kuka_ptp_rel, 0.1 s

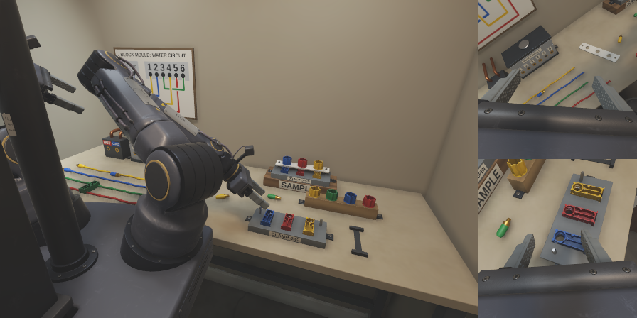R joints -61 80 -68 134 23 5 -108, 350 -323 84, 19 -71 -68, -97 -26 0, 69. L joints -1 -41 -11 134 14 41 100, 312 240 368, 74 -37 -56, -63 -69 -37, 110. Torso joints 558. Base. Camera -327 -375 491, 91 17 -38, 19 -98 2

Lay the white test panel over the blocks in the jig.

R: PTP_REL {A1 -2.62, A2 -0.19, A3 1.88, A4 0.88, A5 -1.52, A6 -3.25, A7 -0.66}
